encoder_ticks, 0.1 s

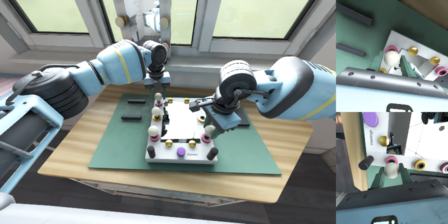R joints 124 37 -87 114 -88 93 -34, 458 -135 110, 0 0 -100, 93 37 0, 38. L joints 122 10 -87 55 88 -92 -122, 649 82 95, 0 -1 -100, 22 -98 1, 47. Torso joints 320. Base. Camera 220 5 459, 67 5 -74, 7 -100 0
3459,2466,1058,3350,1049,3108,1661,38,3440,2161,1058,2675,3053,1001,657,47,320,0,0,2048

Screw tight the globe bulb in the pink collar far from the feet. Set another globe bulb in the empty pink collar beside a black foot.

3460,2467,1059,3350,1050,3108,1661,34,3450,2162,1043,2678,3066,1008,950,47,320,0,0,2048
